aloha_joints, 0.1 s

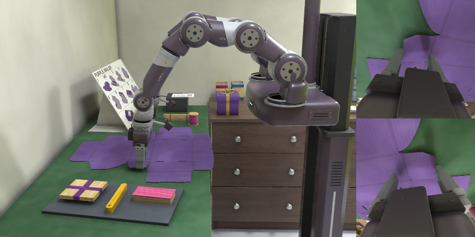R joints -6 54 12 82 6 26 0, 539 -131 29, 9 5 -99, 1 -100 -5, 94. L joints -1 51 20 77 8 27 -6, 539 164 26, 9 -6 -99, -1 -100 6, 62. Torso joints 721. Base. Camera 356 1437 561, 4 -96 -29, -100 -3 -2
[-0.023, 0.889, 0.357, 1.341, 0.139, 0.466, -0.107, 0.66, -0.099, 0.950, 0.218, 1.430, 0.104, 0.450, 0.004, 1.00, 0.721, 0.000, 0.000, 0.000]

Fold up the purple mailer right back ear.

[-0.020, 0.886, 0.363, 1.347, 0.173, 0.473, -0.139, 0.64, -0.153, 0.974, 0.218, 1.422, -0.106, 0.450, 0.249, 1.00, 0.720, 0.000, 0.000, 0.000]
